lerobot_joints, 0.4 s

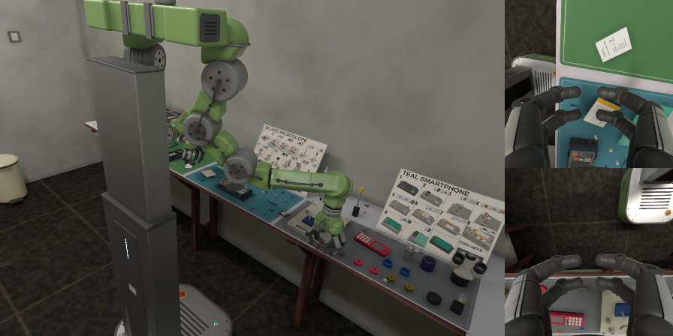R joints 63 -23 60 57 142 116 -12, 249 -526 99, 0 0 -100, -1 100 0, 18, tips 18 -17 131, 18 17 131, -18 17 130, -18 -17 130. L joints 25 -14 38 70 146 115 -55, 414 332 57, 1 -7 -100, 99 15 0, 20, tips 19 18 131, 18 -18 131, -18 -18 131, -18 19 131. Torso joints 847. Base. Camera -580 -835 807, 71 55 -45, 64 -77 7
{"right_j1.pos": 63.0, "right_j2.pos": -23.5, "right_j3.pos": 60.3, "right_j4.pos": 57.3, "right_j5.pos": 141.7, "right_j6.pos": 115.6, "right_j7.pos": -11.9, "right_grip.pos": 14, "right_thumb_x.pos": 18.4, "right_thumb_y.pos": -16.9, "right_thumb_z.pos": 130.6, "right_index_x.pos": 18.4, "right_index_y.pos": 16.7, "right_index_z.pos": 130.6, "right_middle_x.pos": -18.4, "right_middle_y.pos": 16.8, "right_middle_z.pos": 130.5, "right_ring_x.pos": -18.4, "right_ring_y.pos": -16.8, "right_ring_z.pos": 130.5, "left_j1.pos": 24.8, "left_j2.pos": -14.4, "left_j3.pos": 37.7, "left_j4.pos": 69.7, "left_j5.pos": 145.8, "left_j6.pos": 115.4, "left_j7.pos": -54.5, "left_grip.pos": 16, "left_thumb_x.pos": 18.6, "left_thumb_y.pos": 18.0, "left_thumb_z.pos": 131.0, "left_index_x.pos": 18.4, "left_index_y.pos": -18.4, "left_index_z.pos": 130.5, "left_middle_x.pos": -18.4, "left_middle_y.pos": -18.0, "left_middle_z.pos": 130.6, "left_ring_x.pos": -18.4, "left_ring_y.pos": 18.5, "left_ring_z.pos": 130.7, "t1.pos": 847.5, "forward.pos": 0.0, "left.pos": 0.0, "turn_left.pos": 0.0}

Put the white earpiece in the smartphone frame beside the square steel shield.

{"right_j1.pos": 63.0, "right_j2.pos": -23.5, "right_j3.pos": 60.3, "right_j4.pos": 57.3, "right_j5.pos": 141.7, "right_j6.pos": 115.6, "right_j7.pos": -11.8, "right_grip.pos": 14, "right_thumb_x.pos": 18.4, "right_thumb_y.pos": -16.5, "right_thumb_z.pos": 130.4, "right_index_x.pos": 18.4, "right_index_y.pos": 16.4, "right_index_z.pos": 130.2, "right_middle_x.pos": -18.4, "right_middle_y.pos": 16.9, "right_middle_z.pos": 130.4, "right_ring_x.pos": -18.4, "right_ring_y.pos": -16.9, "right_ring_z.pos": 130.4, "left_j1.pos": 36.8, "left_j2.pos": -6.9, "left_j3.pos": 39.6, "left_j4.pos": 57.0, "left_j5.pos": 143.8, "left_j6.pos": 115.6, "left_j7.pos": -102.5, "left_grip.pos": 16, "left_thumb_x.pos": 18.6, "left_thumb_y.pos": 18.0, "left_thumb_z.pos": 131.0, "left_index_x.pos": 18.4, "left_index_y.pos": -18.5, "left_index_z.pos": 131.0, "left_middle_x.pos": -18.4, "left_middle_y.pos": -18.1, "left_middle_z.pos": 130.5, "left_ring_x.pos": -18.4, "left_ring_y.pos": 18.7, "left_ring_z.pos": 130.6, "t1.pos": 847.5, "forward.pos": 0.0, "left.pos": 0.1, "turn_left.pos": 0.0}
